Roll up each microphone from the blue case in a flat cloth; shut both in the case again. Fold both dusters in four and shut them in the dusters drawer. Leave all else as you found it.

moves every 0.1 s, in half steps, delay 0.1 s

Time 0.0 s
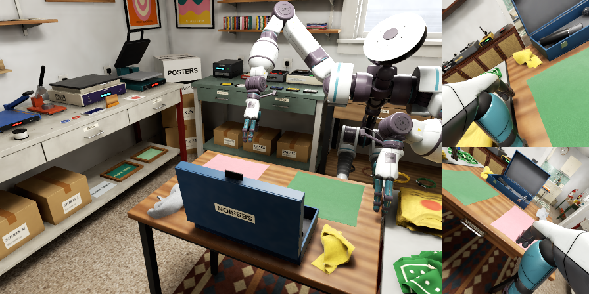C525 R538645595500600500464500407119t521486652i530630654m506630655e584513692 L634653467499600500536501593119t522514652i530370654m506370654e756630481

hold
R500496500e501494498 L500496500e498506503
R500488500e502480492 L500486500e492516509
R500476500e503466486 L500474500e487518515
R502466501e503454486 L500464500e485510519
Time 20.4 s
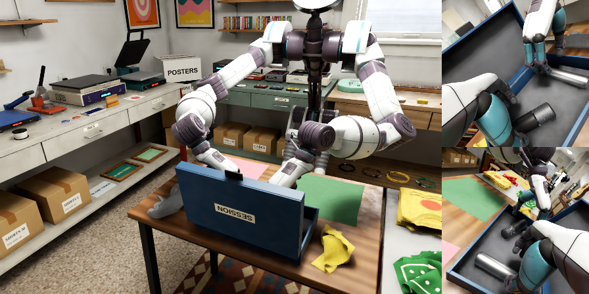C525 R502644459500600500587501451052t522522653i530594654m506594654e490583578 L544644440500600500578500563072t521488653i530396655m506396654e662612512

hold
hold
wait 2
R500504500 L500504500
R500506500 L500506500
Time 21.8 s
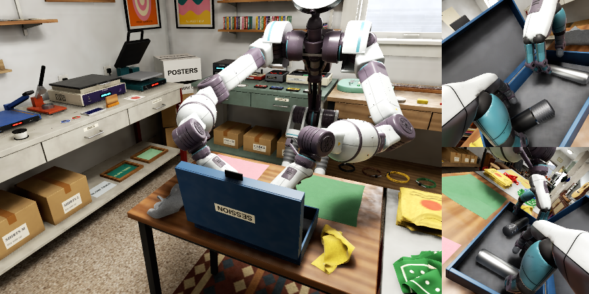C525 R502649459500600500587500451052t522522653i530594654m506594654e491585578 L544649440500600501578500563072t521488653i530396655m506396654e662613513

R500512500 L500510500
R500512500 L500510500
R500514500 L500512500
R498514501 L500512500
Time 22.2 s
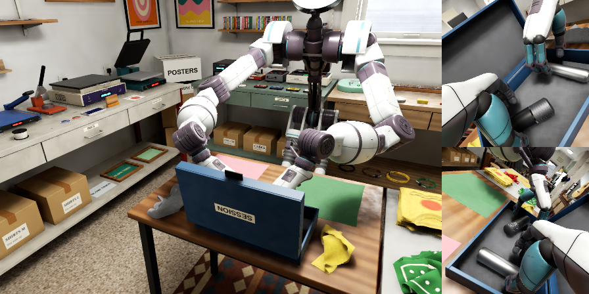C525 R502651459500600500587500451052t522522653i530594654m506594654e492586578 L544651440499600500578501563072t521488653i530396655m506396654e662614513

R498514501 L500510500
R500512500 L500512500
R500512500 L500512500
R500512500 L500512500
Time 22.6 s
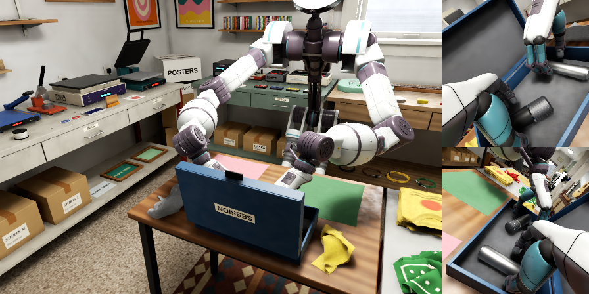C525 R502654459500600500587500451052t522522653i530594654m506594654e493587577 L544653440499600500578501563072t521488653i530396655m506396654e662615514

R500512500 L500512500
R502512499 L500512500
R500512500 L500510500
R500512500 L501510502
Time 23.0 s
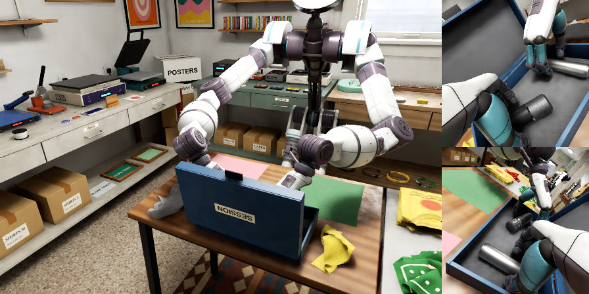C525 R502656459500600500587500451052t522522653i530594654m506594654e494588577 L544655440499600500578501563072t521488653i530396655m506396654e662616514

R500506500499500498500
hold
hold
Rt499499500
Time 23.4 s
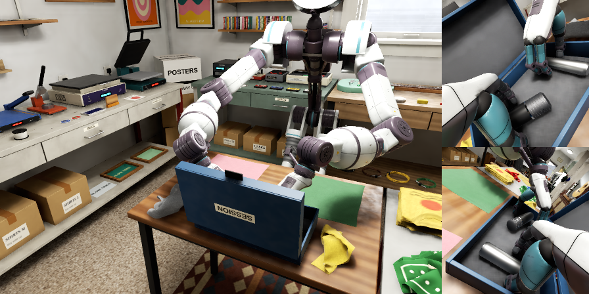C525 R502658459500600500587500451051t522523653i530594654m506594654e494589577 L544657440499600500578501563072t521488653i530396655m506396654e662616515

hold
Rt500501500i500499500m500498500 Lt500498500i500502500m500502500
Rt500505500i500495500m500495500 Lt500494500i500505500m500505500
Rt500509500i500492500m500492500 Lt500491500i500508500m500508500
Rt500511500i500490500m500490500 Lt500489500i500510500m500510500
Rt500511500i500490500m500489500 Lt500490500i500511500m500511500
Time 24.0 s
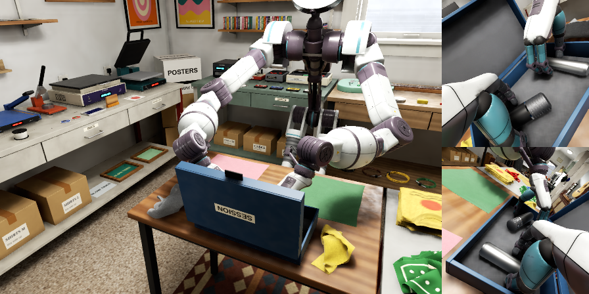C525 R502658459500600500587500451042t521527653i530590654m506589654e494589577 L544656440499600500578501563061t522483653i530401655m506401655e662616515

R500500500t500497500i500489500m500490500 Lt500491500i500511500m500511500
Rt500504498i500498499m500499499 Lt500491500i500511500m500511500
Rt501514496i500497498m500500498 Lt500503500i500501500m500501500
Rt502523494i500495497m500500498 Lt500496499i500503499m500501499
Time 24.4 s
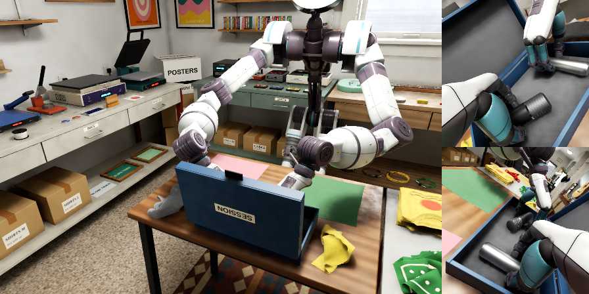C525 R502658459500600500587499451032t521528654i530580655m506581655e494589577 L544656440499600500578501563040t522473654i530413655m506413655e662616515

Rt502518496i500492498m500496498 L500502500t501487497i500507498m500503498
Rt501516496i500488497m500492497 Lt501481496i500511497m500505498
Lm500505498
Rm500492498 Lt501481496i500512497m500507498
